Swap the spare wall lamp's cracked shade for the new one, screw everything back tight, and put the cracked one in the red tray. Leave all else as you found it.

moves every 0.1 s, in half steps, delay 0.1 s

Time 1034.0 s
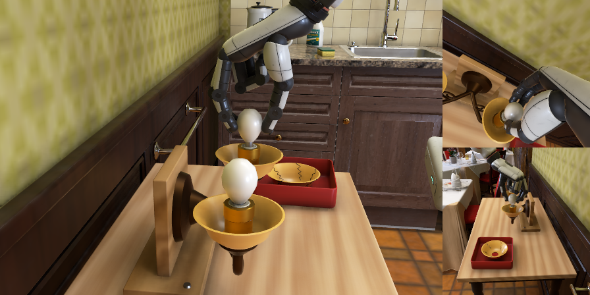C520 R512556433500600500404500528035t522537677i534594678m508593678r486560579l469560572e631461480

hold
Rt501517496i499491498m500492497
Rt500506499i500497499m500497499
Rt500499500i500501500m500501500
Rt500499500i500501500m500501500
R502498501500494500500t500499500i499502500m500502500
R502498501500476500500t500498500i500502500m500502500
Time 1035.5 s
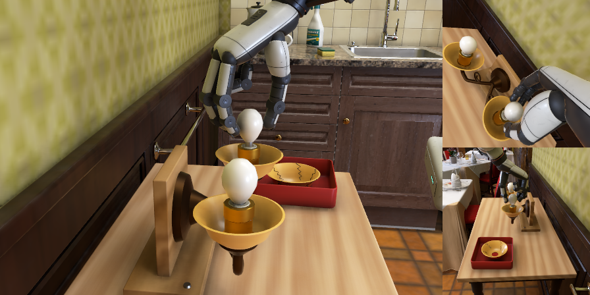C520 R512556433504600503409505459047t521532677i534601678m508601678r486558590l470555584e631461485

R501498498503450493500r500500503
R501498498505444491500r500500503
R501498498506438489500
R501498498509428488500
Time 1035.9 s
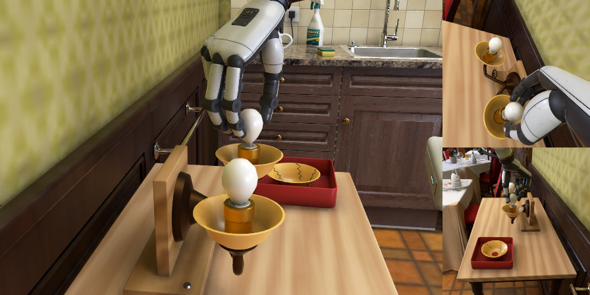C520 R511556433507599509429511430047t521532677i534601678m508601678r486557593l470555584e625463485

R503500497512420490500
R504500495516414491500
R506498496517410494500
R508498496517408496500
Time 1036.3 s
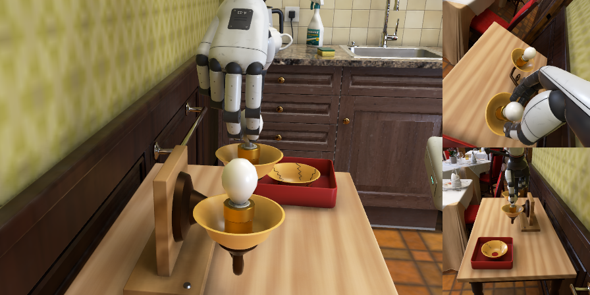C520 R512556433503597523483523404047t521532677i534601678m508601678r486557594l470555584e611469481

R509498499515408499500
R509498499513408500500
R510498502510410502500
R507500503506422500500
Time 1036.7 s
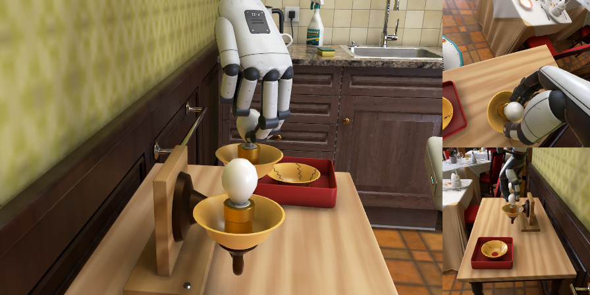C520 R512556433482594528547533418047t521532677i534601678m508601678r486557594l470555584e601477476

R507498505503440497500
R505500504503466497500
hold
R503498499501498498500
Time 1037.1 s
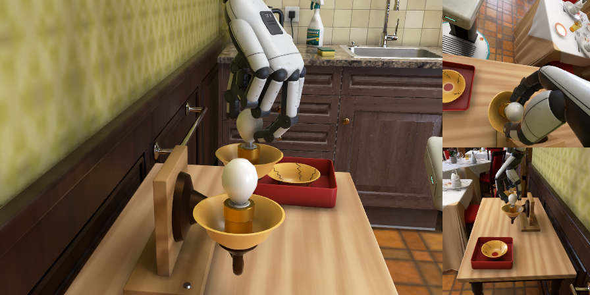C520 R512556433472594521574535442047t521532677i534601678m508601678r486557594l470555584e599479473

hold
hold
Rt500504500i500497500m501497500
R504498501500502500500t500506500i500494500m501494500
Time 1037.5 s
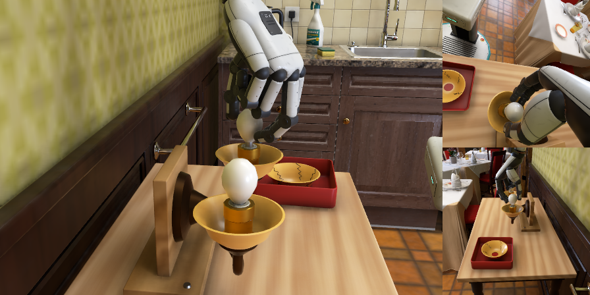C520 R512556433473594521574534442047t521532677i534601678m508600678r486557594l470555584e598480472

Rt500506500
Rt500506500i500494500m500499500
Rt500505498i499497499m499496498
R502498501500506500500t501513496i499494498m499492497r500500497l500501497
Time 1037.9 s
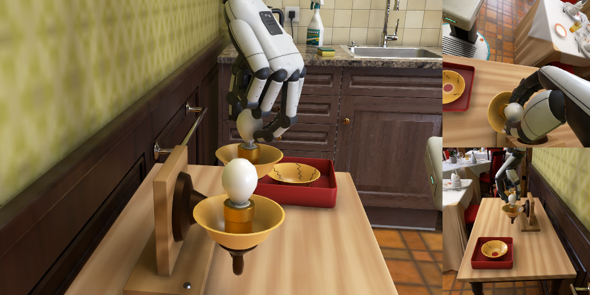C520 R512556433473594521574534442038t521537677i534596679m509598679r486557594l470555584e598480472

R500498500500524500500t501517496i499492498m499490497r500500496l501501496
R501496498499546502500m500491497r500500496
R499496497499568502500t502517496r500500496l501501496
R496498499499580502500t502519495i498491497m500490496r500500496
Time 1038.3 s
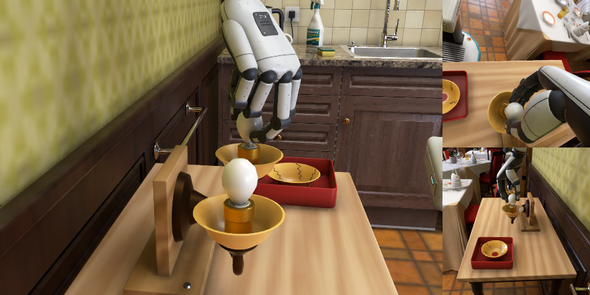C520 R512556433480594528557534425036t521538677i534595678m509596678r486557589l470556580e599479473

R496498499499584502500t502521494i498490497m500489496r500501496l500501497
R496498500499586504500t502522494i498489497r499501496l500501497
R495496502499586504500r499501496l500501497
R497496503499584504500r499501496l500501497
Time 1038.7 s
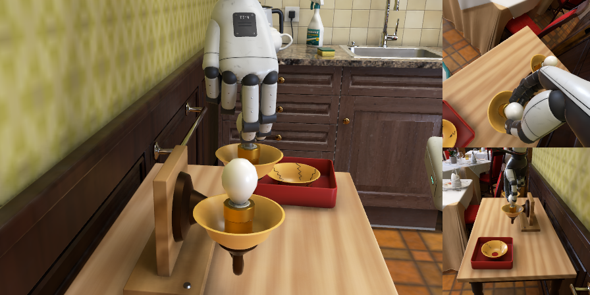C520 R512556433501594535501535406036t521538676i534595678m509596678r486558584l470558576e603476476

R496498505499582504500
R496498505499580504500r500502498l500501498
R496498505500580504500
R497498507500578504500
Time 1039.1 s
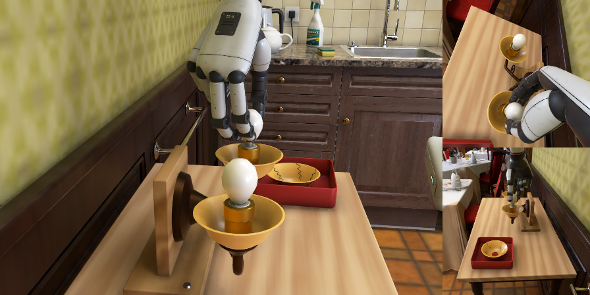C520 R512556433521594528446535424036t521538676i534595678m509596678r486560581l469559573e608471478

R497498507500576504500r500501499
R497498507501576503500
R499498508501578503500
R501498509501580503500
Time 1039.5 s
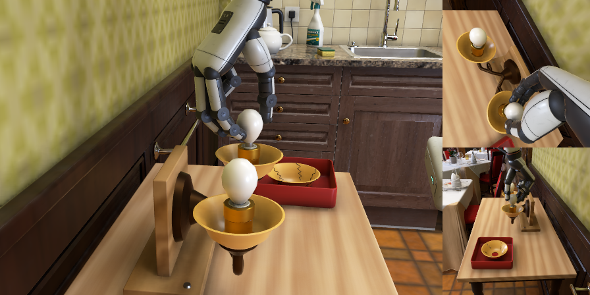C520 R512556433534594509410535473036t521538676i534595678m509596678r486561580l469560572e614468478

R501498509501582503500
R503498510501584503500
R503498510502588501500
R505498510502594501500
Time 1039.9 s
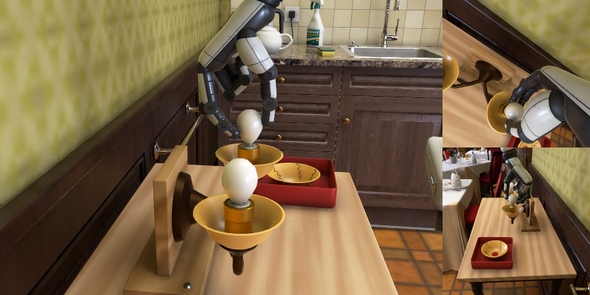C520 R512556433533594490409534525036t522539676i534595678m509596678r486561580l469560572e616467478

R507498511502600501500
R507498509502602501500
R507498509501606498500
R510496508501608498500
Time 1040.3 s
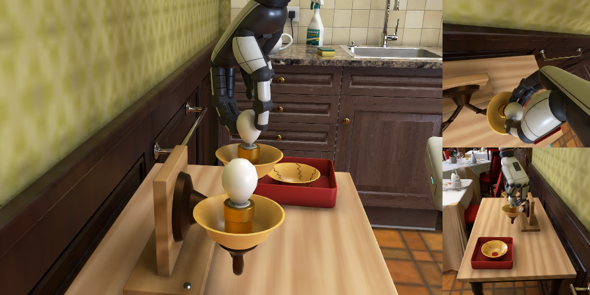C520 R512557433517594470452534580036t522538676i534595678m509596678r486561580l469560572e615469475

R511496506501608498500
R511496504501608498500
R512496502501606498500
R511496500499608497500
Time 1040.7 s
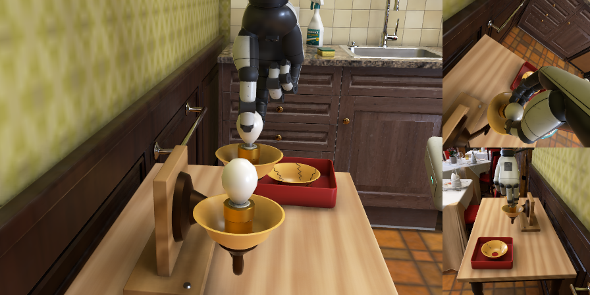C520 R512557433489594467526535590036t521538677i534594678m509596678r486561580l469560572e608473471

R511496498499608497500
R510496497499606497500
R508496495496604499500
R507496494496600499500
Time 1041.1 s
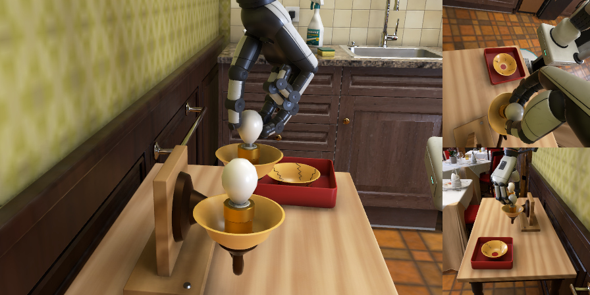C520 R512557433468594488587534536036t520538676i534594678m509596678r486561580l469560572e600480469

R506496496496584499500
R506496496497564501500
R505496498497534501500
R504496500496512499500
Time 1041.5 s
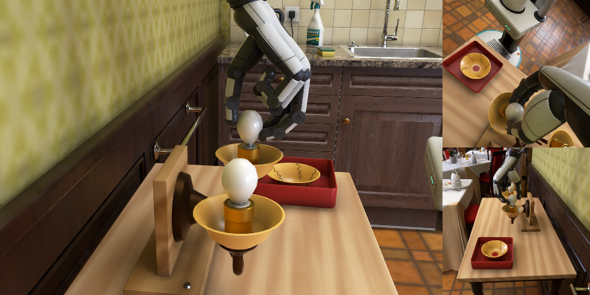C520 R512557433465594505593535492036t519538676i534594678m509596678r486561580l469560572e598481469

hold
Rt505523494
R504498501500500500500
hold
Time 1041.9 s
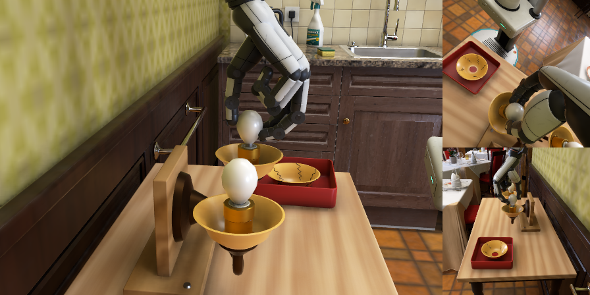C520 R512557433466594505593534490036t520538676i534594678m509596678r486561580l469560572e598481470

hold
hold
R504496501498498499500t504519495i498491497m499491497
Rt502508498i499496499m500496499
R504496500497498501500t500499500i500501500m501500500
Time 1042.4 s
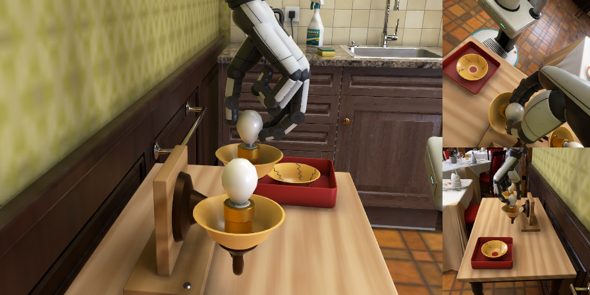C520 R512557433466594505593534490036t520537676i534594678m509596678r486561580l469560572e597482470

R504496500497494501500t500499500m501501500
R504496501498472499500t500499500i500502500m500502500
R503496503498448499500t500499500i500502500m500502500
R500498504500424500500t500497500i500504500m500504500
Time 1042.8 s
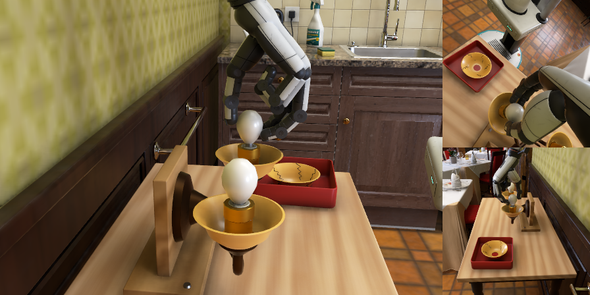C520 R512557433466594499594534503041t520535677i534596678m509598678r486561580l469560572e598481470

R500498506502406501500t500496500m500503500
R500498506503396499500t500497500m500501500r500499502l500499502
R498498506503392499500t501499500i500501500r500498506l501497507
R496498505503392499500i500501500r500498505l500498505
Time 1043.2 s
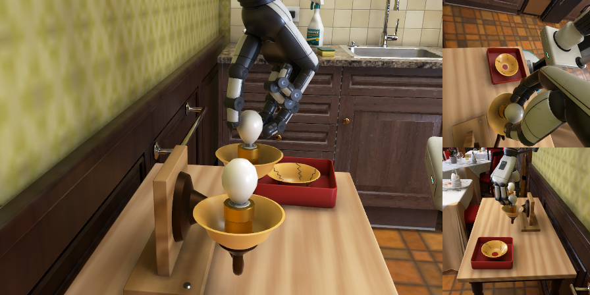C520 R512557434474594477569535563047t520532677i534600678m509601678r486560581l469559574e602478469

R495498502503392499500r500498509l501497505
R496498500502392501500l501498504
R496498499500392500500r500499506l502498504
R496498499500392500500l501500502
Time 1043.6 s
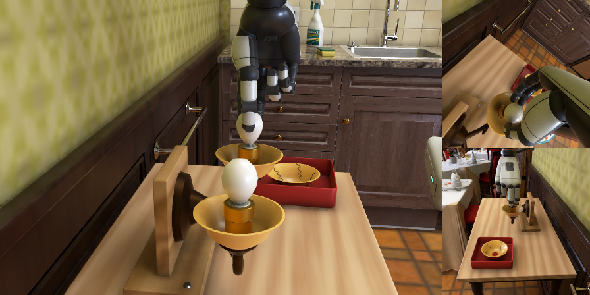C520 R512557434500594466501534594048t521532677i534601678m509601678r486557591l469555581e608473471

R494498498502392501500r500500502l500500502
R496498494501394503500
R498498493499394502500l500501502
R500498494499400502500
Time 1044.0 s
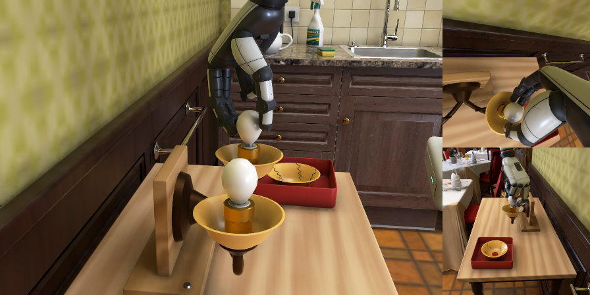C520 R512557433528594480427535558048t521532677i534601678m509601678r486557594l469555584e614469475

R498496495497404501500
R500496494497410501500
R500496494497414501500
R502498494497418501500
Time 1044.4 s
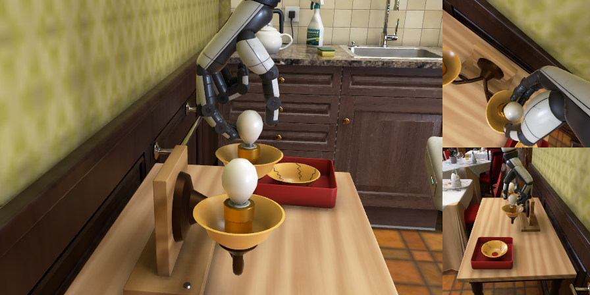C520 R512557433535594500407535505048t521532677i534601678m509601678r486557594l470556585e615468477

R504498495497420501500
R504498495497422501500
R504498495497422501500
R506498496496422499500
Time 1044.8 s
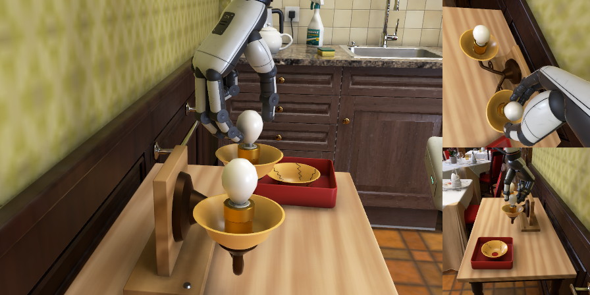C520 R511557433529594520420535451048t521532677i534601678m509601678r486557594l470556585e613469478

R507498494496424499500
R506498496498422499500
R507498498499420497500
R509496499499418497500
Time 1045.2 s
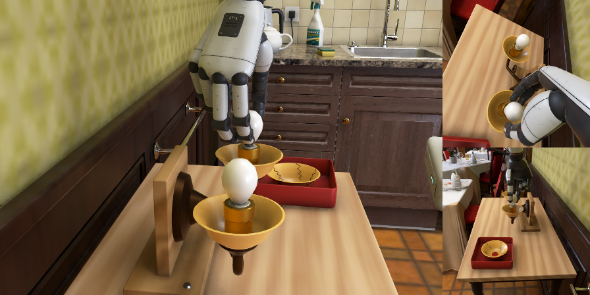C520 R512557433513594532462535414048t521532677i534601678m509601678r486557594l470556585e609471478

R509498499499418497500
R511498500499416497500
R510498502499416497500
R508498501501414498500
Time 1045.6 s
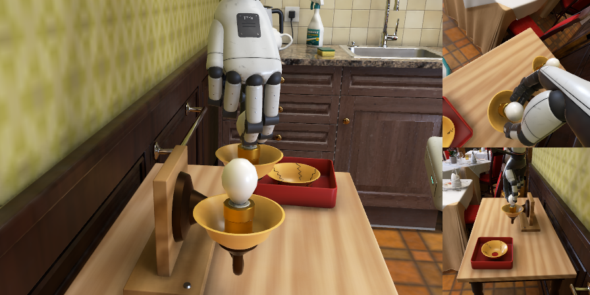C520 R512557433491594534520535408048t521532677i534601678m509601678r486557594l470556585e604475476

R507498503501416496500
R507500503501428496500
R506498502501442498500
R504498501501468498500
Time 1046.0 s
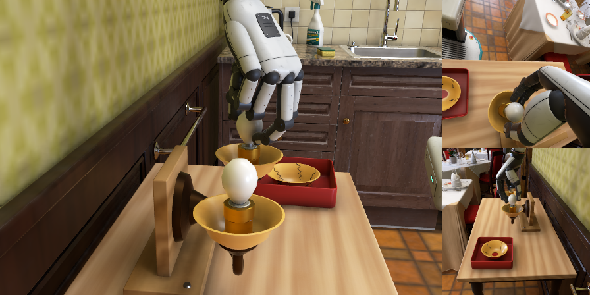C520 R512557433474594523568535435048t521532677i534601678m509601678r486557594l470556585e600479473

R503498499501490498500
hold
hold
R504498501t501503500i500498500m500497500
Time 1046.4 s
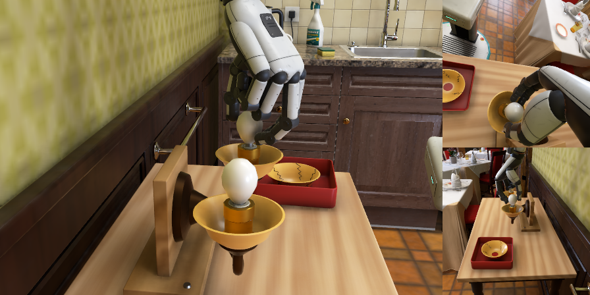C520 R512557433473594521574534442048t521532677i534601678m509601678r486557594l470556585e599480472

Rt501505500i500495500m500495500
R504498501500502500500m500495500
R502498501t500504500i500495500m500495500
Rt500499500i500495500m500500499
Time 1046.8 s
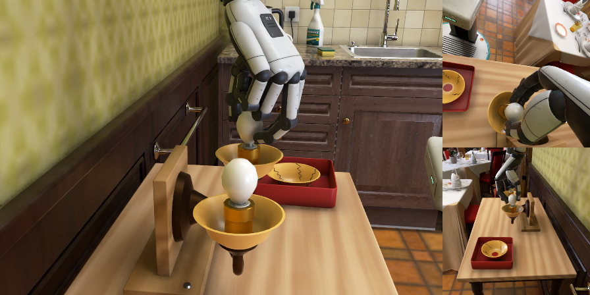C520 R512557433473594521573534441039t521535677i534596678m509597679r486557594l470556585e598480472

R502498501500504500500t500501500i499500500m500498499
R500498500500524500500t501509498i499497499m499495498r500500498l501500498
R498498499500548500500t501517496i499494498m499491498r500500496l501500496
R498498499499568502500t502517496i499492498r500500496
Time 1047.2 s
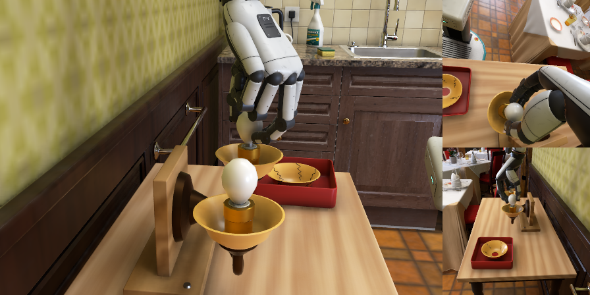C520 R512557433477594525566534433038t521536676i533595678m509596678r486557592l470556584e598480473

R498498499499580502500t502518496i499491498m500491497r500500496l501501496
R497498501499584502500t502520495i499490497m500490496r500500496l501501496
R496498500499586504500t502521494m500489496r500500496
R497498503499586504500r499501496l500501497
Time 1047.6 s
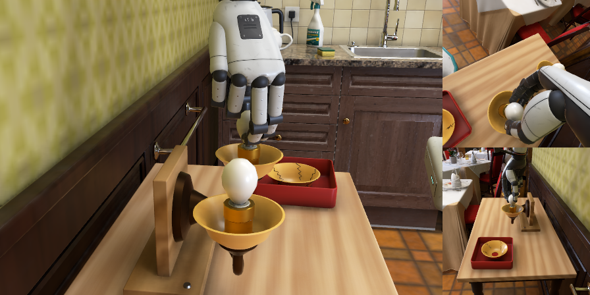C520 R512557433495594535516535408036t521537676i534594678m509595677r486557587l470557578e601477475

R497496503499584504500t502521495r499501496l500501497
R496496505499582504500
R498498506499580504500r500501497l500501497
R498498506500580504500
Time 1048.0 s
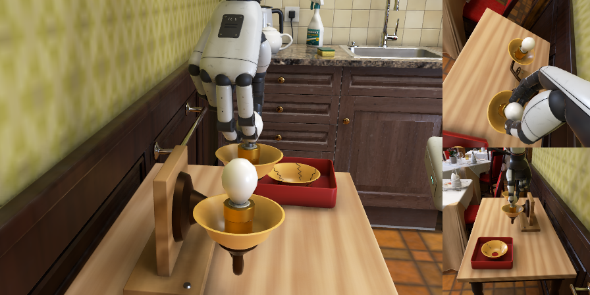C520 R512557433519594530452535420036t521538676i534594677m509595677r486558582l469558574e608471478

R497498507500578504500
R499498508501576503500i498490498r499502499l500501499
R499498508501576503500
R499498508501578503500
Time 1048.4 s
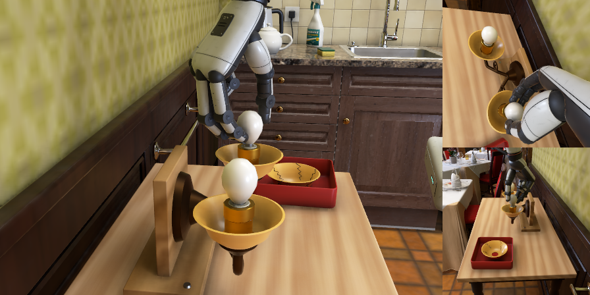C520 R511557433531594517418535454036t521538676i534595678m509595678r486559580l469559573e612469478

R501498509501578503500r500502499
R503498510501582503500
R503498510501584503500
R505498510502588501500
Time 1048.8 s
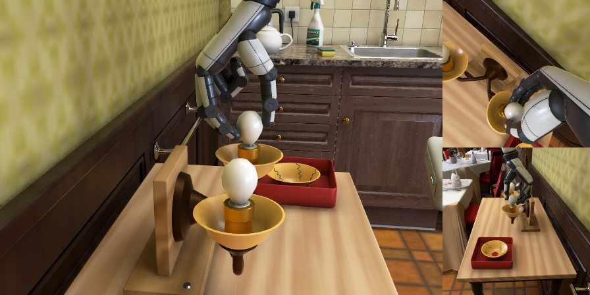C520 R511557433534594493408535517036t522538676i534595678m509595678r486561580l469560572e616467478

R505498508502594501500
R505498508502600501500
R507498509503602499500
R508498507503606499500
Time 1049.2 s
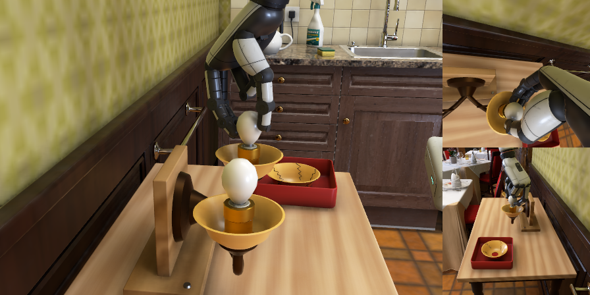C520 R512557433520594472444535575036t522538676i534595678m509595678r486561580l469560572e614469475

R511498506501608498500
R511498504500608500500
R510498502501606498500
R510496502501606498500
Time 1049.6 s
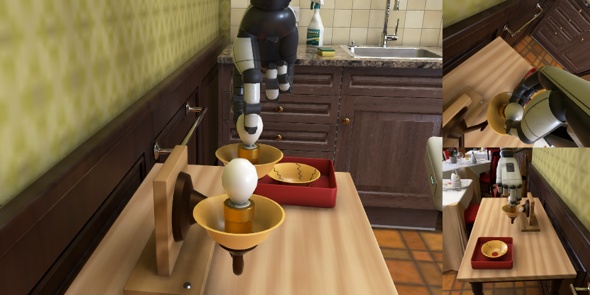C520 R512557433496594466507535594036t522537676i534594678m509595678r486561580l469560572e610472472

R511498500499606497500
R510498497499606497500
R508496496499606497500
R508496495498606499500
